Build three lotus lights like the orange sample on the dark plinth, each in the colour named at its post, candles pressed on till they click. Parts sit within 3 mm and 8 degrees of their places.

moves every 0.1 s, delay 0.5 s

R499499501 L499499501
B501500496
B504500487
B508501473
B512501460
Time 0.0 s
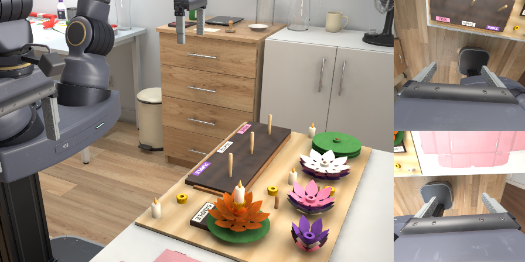C525 R435580401500600500457500410110e378495447 L498570552500600500457500410110e437493597

B515501449
B517501440
B520501431
B522501426
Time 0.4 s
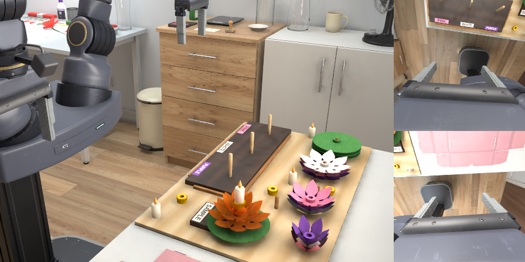C525 R433580399500600500455500411110e378495447 L499570549500600500454500411110e438493596

B522501423
B522501423
B521501426
B520501430
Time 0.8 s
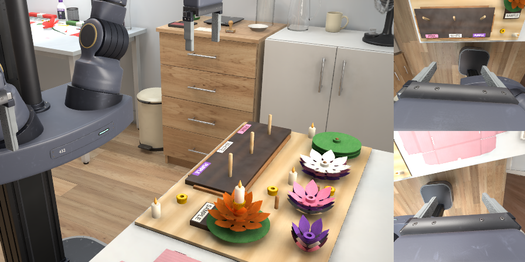C525 R417580391500600500441500419110e371495447 L507570528500600500441500419110e453493586

B518500440
B515500449
B512501458
B508501472
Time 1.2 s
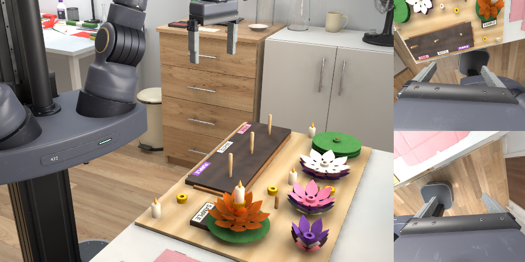C525 R393580385500600500424500435110e361495449 L512570498500600500424500435110e471493566

B504500487
hold
hold
hold
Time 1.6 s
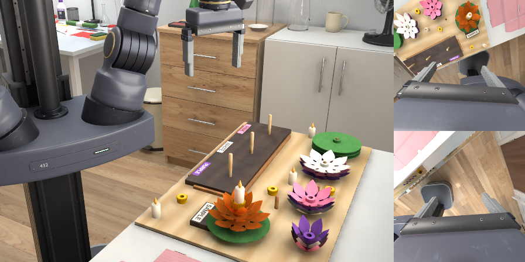C525 R374580383500600500414500449110e353495453 L510570474500600500414500449110e483493547

hold
hold
hold
L508505507500499500460
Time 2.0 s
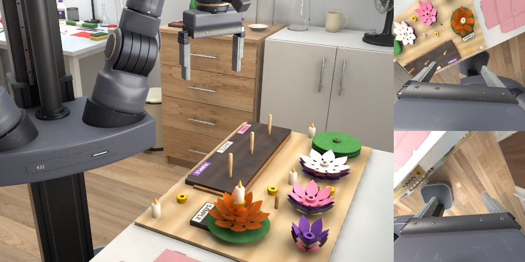C525 R370580383500600500412500452110e351495454 L509570469500600500412500452110e486493541

L518512513500498500460
L528518519500497500460
L533522524500496500500
L537525527500495500500
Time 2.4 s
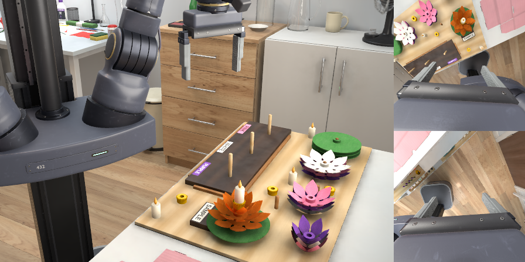C525 R371580383500600500412500452110e351495454 L509570469500600500412500452110e486493541

L539526527500495499500
L539526527500495499460
L539526527500495499460
L540525527500495499463
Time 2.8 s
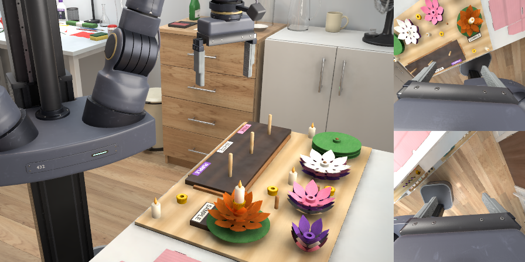C525 R371580383500600500412500452110e351495454 L518576475500600500414500449110e486493542

L540526528500495500500
L539526528500495500500
L538525527500495499500
L539525527500495499500
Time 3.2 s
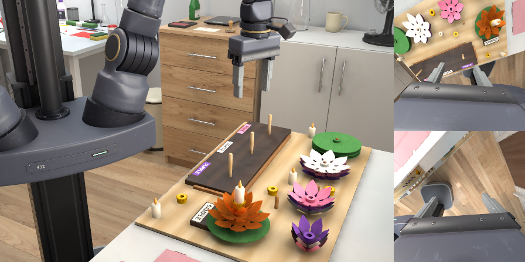C525 R371580383500600500412500452110e351495454 L535587486499600500418500443063e488493539

L540526527500495499500
L539526526500495499500
L540526527500495499500
L539525527500495500500
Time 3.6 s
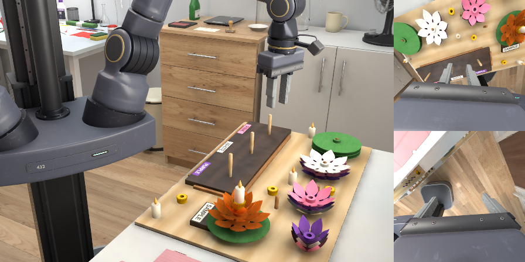C525 R371580383500600500412500452110e351495454 L554600498499600501423500436033e498497530

L538525527499495500500
L538525526499496499500
L539526527500495499500
L538525525500495499500
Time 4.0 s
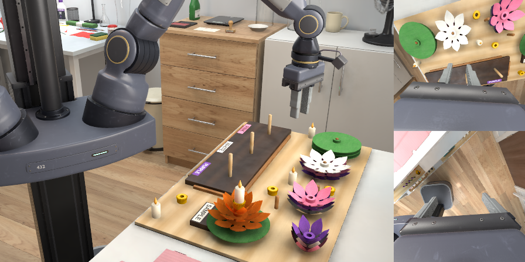C525 R371580383500600500412500452110e351495454 L569610508500600501427500431033e507503526

L535523523500496499500
L528518519500497499500
L520513514500497499500
L510506507
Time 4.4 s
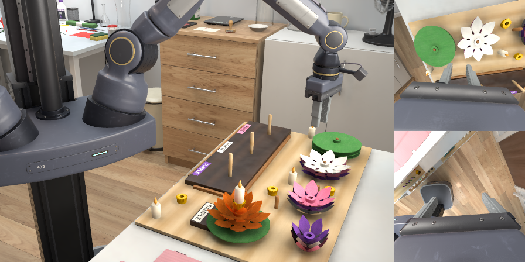C525 R371580383500600500412500452110e351495454 L586621519499600500432499427033e521514524

hold
hold
hold
hold
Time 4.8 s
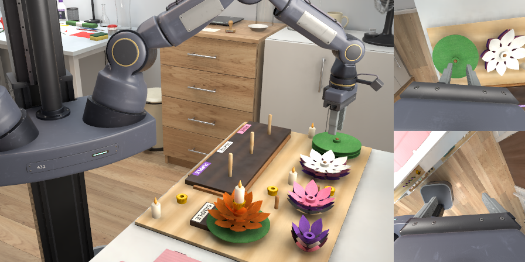C525 R371580383500600500412500452110e351495454 L600631528499600500437500423033e533529526

hold
L499498501
hold
L499498500
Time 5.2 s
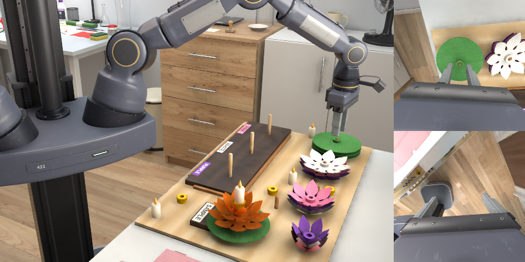C525 R371580383500600500412500452110e351495454 L602632529500600500437500422033e534532526

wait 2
L499506500
L499513500
L499516500
L499513500
L499507501
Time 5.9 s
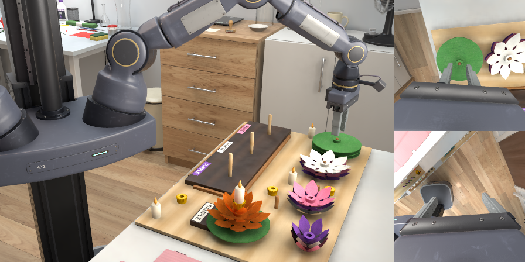C525 R371580383500600500412500452110e351495454 L602631529500600500437500422033e534532526

L499501501
L499499500
L499499500500500500484
hold
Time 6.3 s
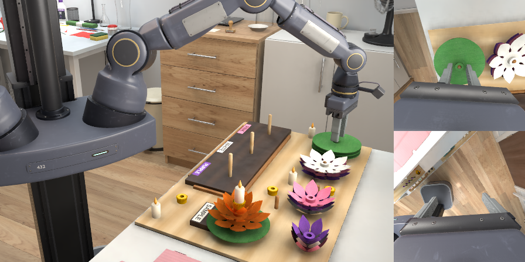C525 R371580383500600500412500452110e351495454 L601637529500600500437500422033e536535526

hold
hold
hold
hold
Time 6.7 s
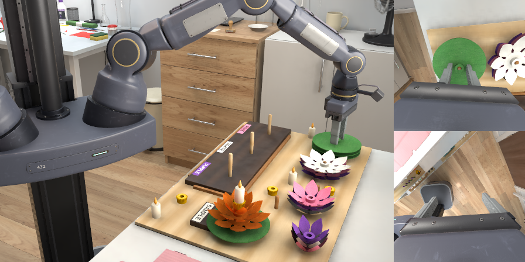C525 R371580383500600500412500452110e351495454 L601638529500600500437500422033e536536526

L499499500500500500495
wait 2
L499486500
L496475500
L481471498
L463477495
L451484492
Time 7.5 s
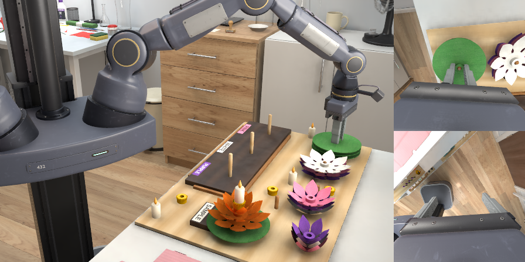C525 R371580383500600500412500452110e351495454 L601638529500600500437500422021e536536526

L446491492
L443494491
L442494491
L441494491
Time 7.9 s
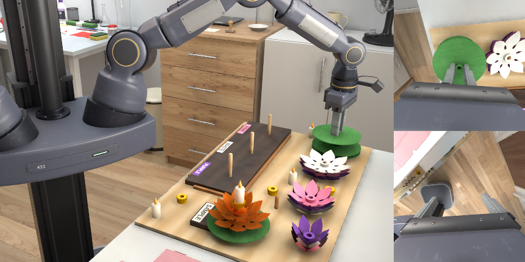C525 R371580383500600500412500452110e351495454 L599631529500600500438500422021e533529526

L442495491
L444495492
L447496492
L457498494
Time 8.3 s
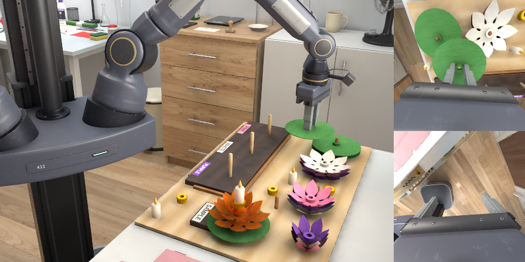C525 R371580383500600500412500452110e351495454 L577626525500600500438500422021e520513527

L471501496
L485502499
hold
hold
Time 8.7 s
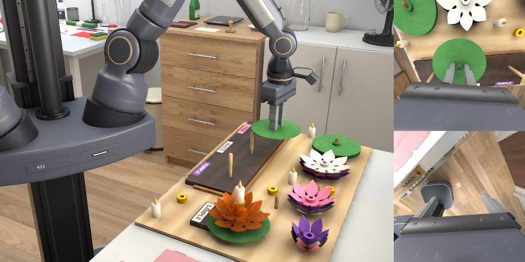C525 R371580383500600500412500452110e351495454 L553624521500600500437500422021e507502529

L500499500
hold
L500501501
L500502501
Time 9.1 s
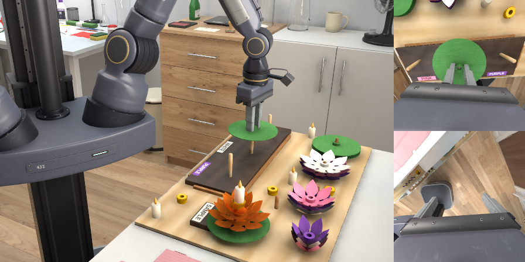C525 R371580383500600500412500452110e351495454 L540624519500600500437500422021e500498531

L500505501
L500508501
L499512501
L499516501
L499523501
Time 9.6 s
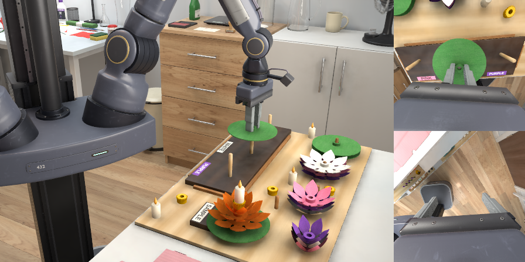C525 R371580383500600500412500452110e351495454 L540624519500600500437500422021e501498531

L500528500
L500527500
L499521501500500500510
L499510501
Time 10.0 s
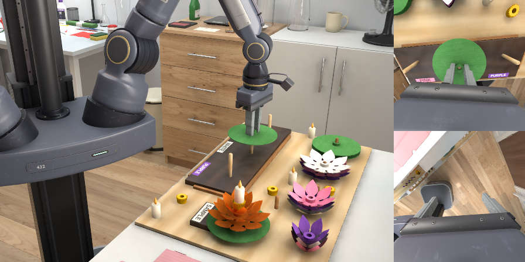C525 R371580383500600500412500452110e351495454 L540628519500600500438500422021e504500529

hold
hold
hold
hold
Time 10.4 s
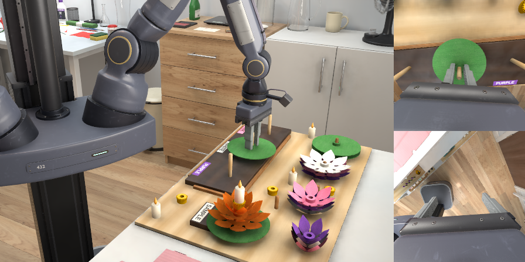C525 R371580383500600500412500452110e351495454 L540639519500600501437500422021e513507525

hold
hold
hold
hold
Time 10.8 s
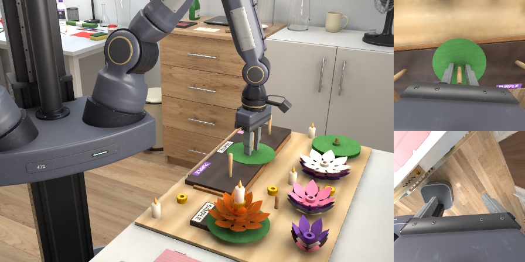C525 R371580383500600500412500452110e351495454 L540641519499600500437500422031e515509525

L500500501
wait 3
L499488501
L499474501500500500503
L500460500
L502453501
L514453503
L527461505500500500503
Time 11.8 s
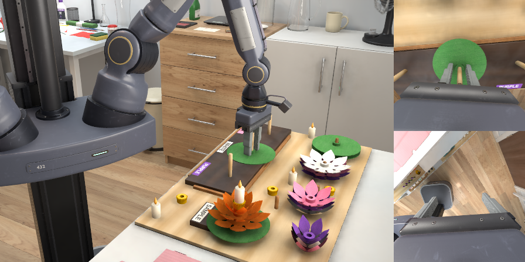C525 R371580383500600500412500452110e351495454 L540641520499600500437500422031e515509525

L542477507
L551493509
L554503510
L555505510
